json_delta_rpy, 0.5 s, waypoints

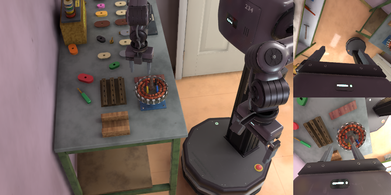R 430 -226 192, 0 0 -100, -75 66 0, 60. L 460 408 468, 0 0 -100, 0 -100 0, 110. Base. Camera 952 705 1269, -33 -56 -76, -85 53 -3

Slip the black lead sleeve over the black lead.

{"right": {"position": {"x": 30.8, "y": -30.5, "z": 7.4}, "rotation": {"roll": -0.2, "pitch": 0.0, "yaw": -0.5}}, "left": {"position": {"x": 0.2, "y": 0.3, "z": 0.2}, "rotation": {"roll": 0.0, "pitch": -0.1, "yaw": 0.0}}, "base": {"forward": -0.5, "left": -0.6, "turn_left": 0.0}}
